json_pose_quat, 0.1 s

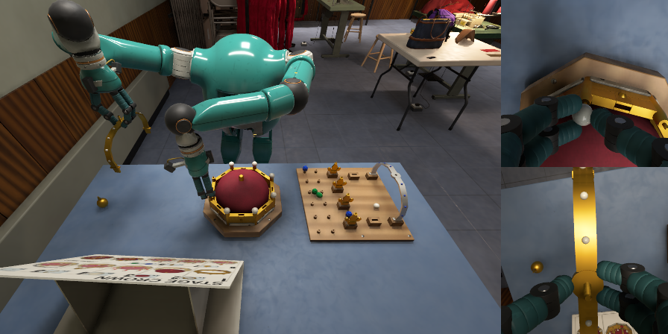R 496 -272 1088, 0 0 -100, -1 100 0, 17, tips 0 -17 145, 12 17 146, -12 16 146. L 579 -24 916, 3 12 -99, -95 -30 -7, 6, tips 0 13 145, 12 -10 146, -12 -9 146. Base. Camera 988 157 1421, -71 -10 -70, -12 99 -2
{"right": {"position": [0.496, -0.272, 1.088], "rotation": [0.002, -0.003, 1.000, -0.001], "gripper": 0.017, "thumb": [0.000, -0.017, 0.145], "index": [0.012, 0.017, 0.146], "middle": [-0.012, 0.016, 0.146]}, "left": {"position": [0.579, -0.024, 0.916], "rotation": [0.060, -0.805, 0.589, 0.023], "gripper": 0.006, "thumb": [0.000, 0.013, 0.145], "index": [0.012, -0.010, 0.146], "middle": [-0.012, -0.009, 0.146]}, "base": [0.000, 0.000, 0.000]}

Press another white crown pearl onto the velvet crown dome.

{"right": {"position": [0.496, -0.271, 1.088], "gripper": 0.002, "thumb": [0.000, -0.003, 0.139], "index": [0.012, 0.006, 0.142], "middle": [-0.012, 0.006, 0.142]}, "left": {"position": [0.580, -0.024, 0.912], "rotation": [0.060, -0.805, 0.590, 0.022], "gripper": 0.000, "thumb": [0.000, 0.003, 0.141], "index": [0.012, -0.002, 0.142], "middle": [-0.012, -0.003, 0.144]}}
